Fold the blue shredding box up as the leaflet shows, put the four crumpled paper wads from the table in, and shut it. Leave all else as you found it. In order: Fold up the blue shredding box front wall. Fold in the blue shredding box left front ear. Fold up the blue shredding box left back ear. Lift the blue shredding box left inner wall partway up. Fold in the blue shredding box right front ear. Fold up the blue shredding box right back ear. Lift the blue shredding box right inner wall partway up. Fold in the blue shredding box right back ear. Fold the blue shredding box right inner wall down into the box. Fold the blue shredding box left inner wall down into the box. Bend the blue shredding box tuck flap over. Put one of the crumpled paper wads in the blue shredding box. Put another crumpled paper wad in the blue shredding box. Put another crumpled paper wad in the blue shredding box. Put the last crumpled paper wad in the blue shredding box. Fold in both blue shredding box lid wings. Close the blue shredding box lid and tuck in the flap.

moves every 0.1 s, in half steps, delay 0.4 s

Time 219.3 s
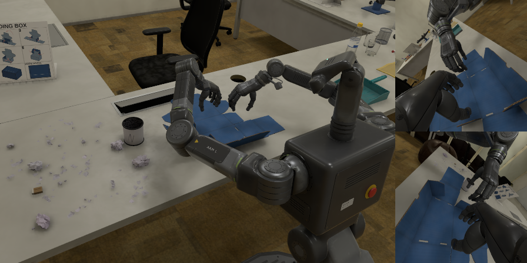C538 R560708558486599499402486484052t515513624i521580626m504580625r488581622l472583609e659681546 L524702549501600500417501445051t515484624i521419625m504418625r487421622l473419609e498677464

R567510471500512535500 L501584497e508538493
R565518472501508537500 L501584497e508534493
R562522474501506537500 L498580497
R548532478502504529500 L499562498
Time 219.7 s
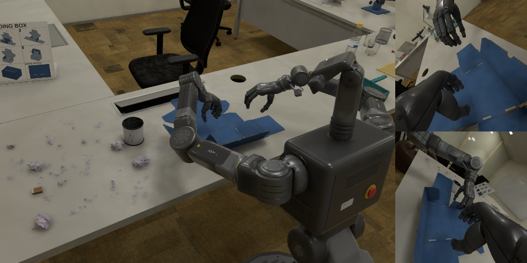C538 R574703553468595502406467504052t515513624i521580626m504580625r488581622l472583609e685682541 L525719551500600500416500446038t516477624i521426625m504423625r487422622l472421609e501685466

R533544485501504521500 L499540498
R525552487500502516500 L499528498
R515570491502502511500 L498528497
R505594497
